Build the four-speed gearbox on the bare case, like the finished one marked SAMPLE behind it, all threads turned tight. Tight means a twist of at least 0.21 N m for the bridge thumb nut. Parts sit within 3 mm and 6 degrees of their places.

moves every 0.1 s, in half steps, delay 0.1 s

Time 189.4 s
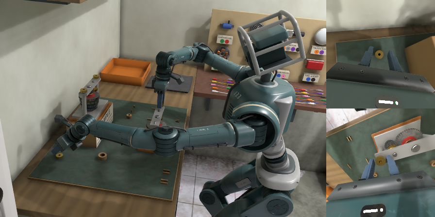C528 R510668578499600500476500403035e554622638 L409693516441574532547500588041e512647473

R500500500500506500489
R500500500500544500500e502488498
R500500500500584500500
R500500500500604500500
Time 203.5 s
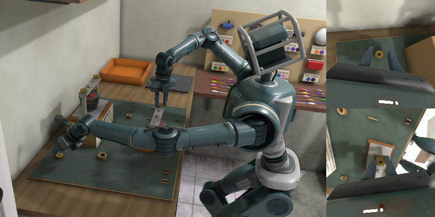C528 R510668578500600500595500532027e560600631 L409693516441574532547500588040e512647474

R500488500 L500526500
R500472502 L500532502
R503448512 L500530502
R508432525 L500522502
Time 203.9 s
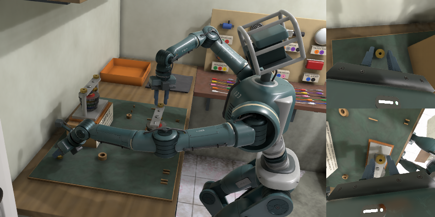C528 R510665578500600500595500531034e561599631 L409698516441575532547500588036e512649474

R516448556
R523478585e548492561 L500502500500502500463
R526514601e550506571
R528538598500500500500
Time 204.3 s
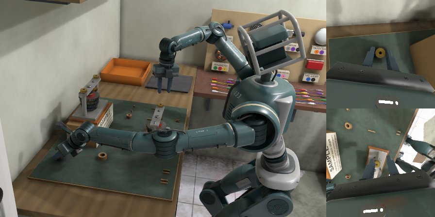C528 R513656588500600500595500531034e568596639 L409700516441574532548500588032e512651475

R524554583
R519556566
R510546537
R505534513 L502500500
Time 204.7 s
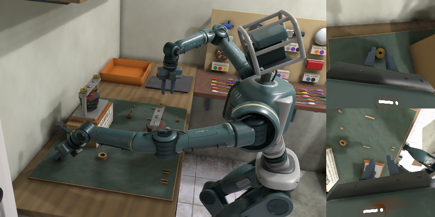C528 R519667607500600499595500531034e577601652 L409700516442574532548500588026e512651475

R500518500 L502488500
L506474501500498500500
L528456508500496500500
R500500500 L558450514500494500500
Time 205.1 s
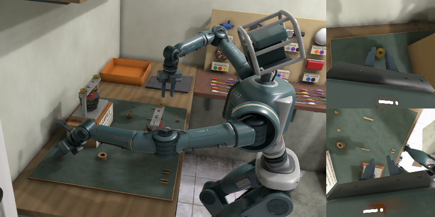C528 R519670608500600500595500531034e577603653 L411697517441574532547500588026e513650473

L584452520502492500500
L597458524502490500500
L604460526502490500500
L604460526500490500500
